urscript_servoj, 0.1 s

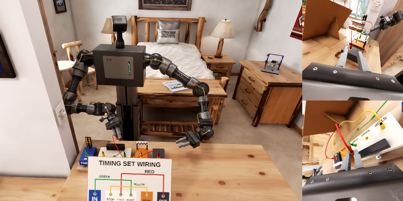R joints 42 17 -89 114 13 -71 -78, 472 54 984, 67 42 -62, -4 -81 -59, 12. L joints 32 65 -82 63 24 68 -115, 469 446 962, 40 -90 -16, -91 -40 0, 30. Torso joints 882. Base. Camera 1357 321 1796, -86 -6 -51, -8 100 2
servoj([0.7337, 0.2986, -1.5491, 1.9867, 0.2224, -1.2472, -1.3610]) # right
rq_move(228) # right
servoj([0.5530, 1.1321, -1.4252, 1.0984, 0.4261, 1.1901, -2.0056]) # left
rq_move(186) # left
set_torso([0.882])
set_base([0.000, 0.000, 0.0000])

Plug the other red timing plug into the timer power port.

servoj([0.7110, 0.2118, -1.3805, 1.8722, -0.0220, -1.4452, -1.5580]) # right
rq_move(255) # right
servoj([0.5530, 1.1344, -1.4255, 1.1016, 0.4265, 1.1890, -2.0055]) # left
set_base([0.000, 0.000, 0.0003])
